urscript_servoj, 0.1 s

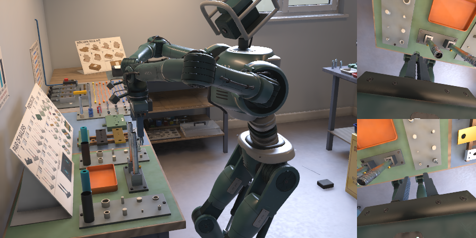R joints 106 42 -103 108 -80 84 -117, 434 -163 983, 0 0 -100, 1 -100 0, 33. L joints 116 30 -111 102 110 -79 67, 441 108 1011, 0 0 -100, 1 -100 0, 5. Torso joints 381. Base. Camera 581 1391 1498, -20 -92 -33, -98 22 -3
servoj([1.8489, 0.7361, -1.8039, 1.8842, -1.3897, 1.4659, -2.0380]) # right
rq_move(179) # right
servoj([2.0219, 0.5286, -1.9384, 1.7853, 1.9265, -1.3767, 1.1614]) # left
rq_move(242) # left
set_torso([0.381])
set_base([0.000, 0.000, 0.0000])

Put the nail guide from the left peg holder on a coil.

servoj([1.8271, 0.8604, -1.8745, 1.9500, -1.4553, 1.4128, -2.0977]) # right
servoj([2.0566, 0.4379, -1.8779, 1.6661, 1.9991, -1.4540, 1.1466]) # left
rq_move(255) # left
